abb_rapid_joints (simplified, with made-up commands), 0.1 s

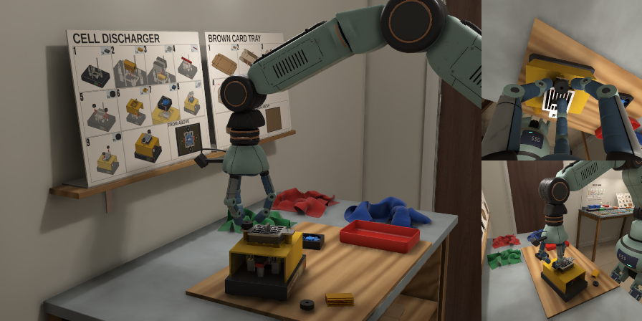R joints -5 36 73 0 63 99, 581 53 148, -1 0 -100, -6 -100 0, 34, tips 0 -25 147, 22 13 147, -22 13 147. Torso joints 262. Base. Camera -24 1043 495, 52 -83 -20, -85 -53 -1
MoveAbsJ [-5.0,36.3,72.7,-0.5,63.2,98.7], v10, fine, tool0;
g_MoveTo 34.3;
Set_thumb [0.0,-25.3,146.7];
Set_index [21.6,12.6,146.8];
Set_middle [-21.7,12.7,146.8];
Set_torso [262.4];
Set_base [0.0,0.0,0.0];

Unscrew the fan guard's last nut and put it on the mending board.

MoveAbsJ [-5.0,36.8,73.3,-0.5,62.0,98.6], v80, fine, tool0;
g_MoveTo 23.5;
Set_thumb [0.0,-20.3,146.7];
Set_index [16.6,9.6,146.8];
Set_middle [-16.7,9.8,146.8];
